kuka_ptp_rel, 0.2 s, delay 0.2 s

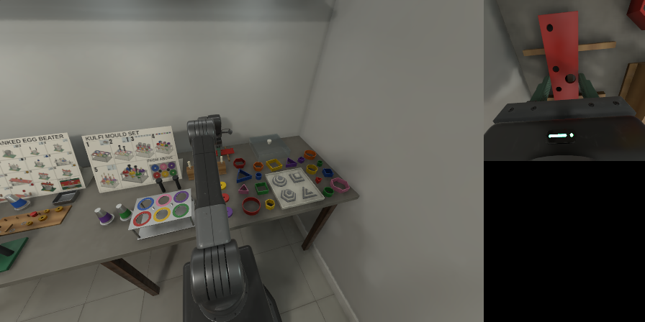R joints 3 75 27 0 78 88, 802 -105 26, 0 0 -100, -100 2 0, 55. Torso joints 474. Base. Camera -85 -23 685, 74 -20 -65, -27 -96 0

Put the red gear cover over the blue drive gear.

PTP_REL {A1 0.00, A2 -0.22, A3 -0.02, A4 0.00, A5 0.23, A6 0.00}
GRIP(45.3)
